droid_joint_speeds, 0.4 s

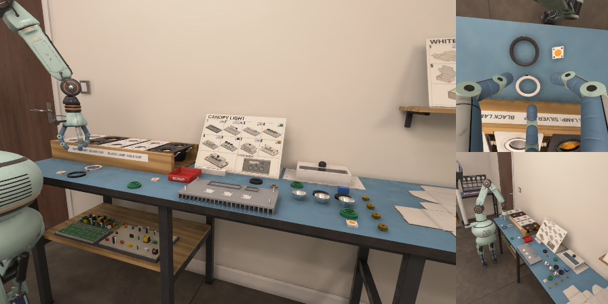R joints 115 21 134 16 29 -103, -165 -319 923, 1 0 -100, 90 -45 1, 63, tips 0 -40 146, 34 19 146, -35 20 146. Torso joints 273. Base. Camera -1104 465 1150, 29 -93 -22, -95 -30 3

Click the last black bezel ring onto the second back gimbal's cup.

[0.17, 0.28, 0.19, 0.32, -0.43, -0.52, 0.55, 0.000, 0.000, 0.000, 0.000, 0.000, 0.000, 0.000, 0.000, 0.000, 0.000, 0.000, 0.000, 0.000]
